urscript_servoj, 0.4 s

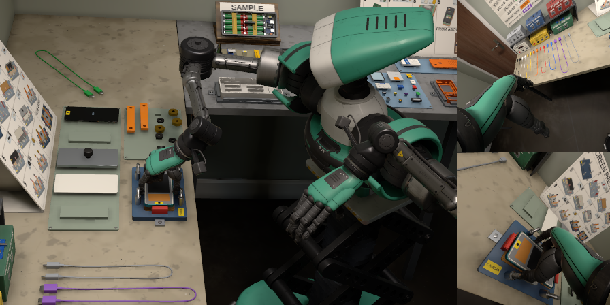R joints 103 41 -93 114 53 -97 91, 527 -139 28, -6 -13 -99, 92 -38 -1, 47, tips 15 5 125, 15 89 126, 6 45 63, -10 42 56, -22 42 51. L joints 116 91 -61 127 95 -94 36, 399 327 258, 0 -1 -100, -100 1 0, 96, tips 15 12 123, 21 -106 124, 4 -106 125, -13 -107 122, -28 -104 102. Torso joints 174. Base. Camera 1198 1230 1247, -44 -69 -58, -88 47 10
servoj([1.7965, 0.7180, -1.6281, 1.9839, 0.9291, -1.6997, 1.5804]) # right
rq_move(131) # right
set_thumb([0.015, 0.005, 0.125]) # right
set_index([0.015, 0.089, 0.126]) # right
set_middle([0.006, 0.045, 0.063]) # right
set_ring([-0.010, 0.042, 0.056]) # right
set_little([-0.022, 0.042, 0.051]) # right
servoj([2.0317, 1.5905, -1.0591, 2.2130, 1.6564, -1.6462, 0.6306]) # left
rq_move(0) # left
set_thumb([0.015, 0.012, 0.123]) # left
set_index([0.021, -0.106, 0.124]) # left
set_middle([0.004, -0.106, 0.125]) # left
set_ring([-0.013, -0.107, 0.122]) # left
set_little([-0.028, -0.104, 0.102]) # left
set_torso([0.174])
set_base([0.000, 0.000, 0.0000])

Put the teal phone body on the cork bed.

servoj([1.7957, 0.6863, -1.6418, 1.9598, 0.9257, -1.7273, 1.5685]) # right
rq_move(171) # right
set_thumb([0.017, 0.041, 0.119]) # right
set_index([0.018, 0.053, 0.120]) # right
set_middle([0.006, 0.044, 0.063]) # right
set_ring([-0.010, 0.043, 0.056]) # right
set_base([0.000, 0.000, 0.0003])
